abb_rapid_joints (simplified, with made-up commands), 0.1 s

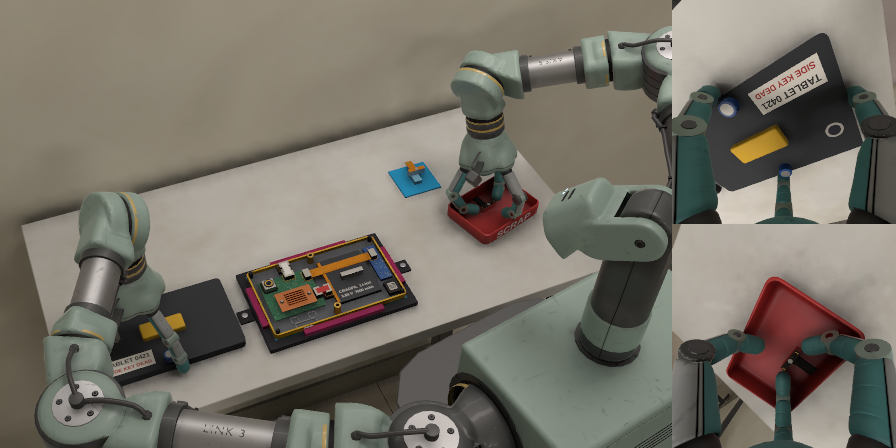R joints 110 40 -117 97 -97 103 -169, 454 -241 11, -27 -3 -96, 95 11 -28, 43, tips 0 -30 133, 26 15 133, -26 14 132. L joints 91 56 -86 92 -128 116 77, 515 367 14, 0 0 -100, 16 99 0, 142, tips 0 80 146, 71 -42 146, -72 -42 145. Torso joints 247. Base. Camera -311 568 1081, 58 -38 -72, -53 -85 1
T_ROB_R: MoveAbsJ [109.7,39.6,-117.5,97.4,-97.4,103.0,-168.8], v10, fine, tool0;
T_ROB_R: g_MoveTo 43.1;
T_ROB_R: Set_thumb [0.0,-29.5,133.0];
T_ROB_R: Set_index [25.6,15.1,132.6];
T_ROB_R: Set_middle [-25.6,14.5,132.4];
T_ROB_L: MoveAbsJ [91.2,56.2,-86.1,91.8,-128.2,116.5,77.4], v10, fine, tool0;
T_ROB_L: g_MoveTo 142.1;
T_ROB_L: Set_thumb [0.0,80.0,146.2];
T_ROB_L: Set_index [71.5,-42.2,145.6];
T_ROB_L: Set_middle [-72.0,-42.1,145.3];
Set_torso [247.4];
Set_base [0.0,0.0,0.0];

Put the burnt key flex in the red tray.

T_ROB_R: MoveAbsJ [110.1,39.6,-117.4,97.4,-97.2,103.5,-168.5], v20, fine, tool0;
T_ROB_R: Set_thumb [0.0,-29.9,133.6];
T_ROB_R: Set_index [25.3,15.2,132.6];
T_ROB_R: Set_middle [-25.4,14.5,132.5];
T_ROB_L: MoveAbsJ [91.2,56.3,-86.1,91.8,-128.1,116.5,77.4], v10, fine, tool0;
T_ROB_L: g_MoveTo 133.2;
T_ROB_L: Set_thumb [0.0,74.2,148.0];
T_ROB_L: Set_index [48.5,-36.1,151.6];
T_ROB_L: Set_middle [-49.0,-35.2,151.3];
Set_base [-0.1,0.0,0.0];
